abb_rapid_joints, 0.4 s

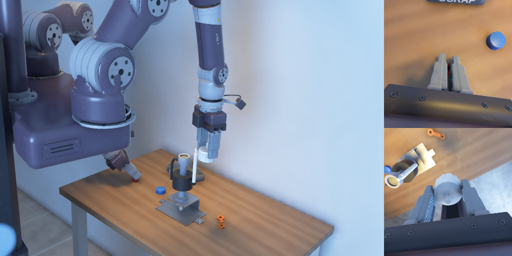R joints -10 38 17 111 0 13 -162, 407 -128 285, 1 0 -100, -14 -99 0, 47. L joints 30 83 45 62 137 48 -10, 414 262 29, 62 -23 -75, -35 -94 1, 10. Torso joints 911. Base. Camera -337 -982 803, 58 72 -37, 79 -60 6
T_ROB_R: MoveAbsJ [-10.0,37.9,17.0,110.9,-0.2,13.5,-162.1], vmax, fine, tool0;
T_ROB_R: g_MoveTo 46.7;
T_ROB_L: MoveAbsJ [30.2,82.7,45.0,62.4,136.5,48.3,-9.8], vmax, fine, tool0;
T_ROB_L: g_MoveTo 10.2;
Set_torso [911.5];
Set_base [0.0,0.0,0.0];

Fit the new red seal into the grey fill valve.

T_ROB_R: g_MoveTo 36.9;
T_ROB_L: MoveAbsJ [29.8,77.1,47.2,66.9,137.0,49.0,-10.7], vmax, fine, tool0;
T_ROB_L: g_MoveTo 0.3;
Set_base [-0.1,0.2,0.0];
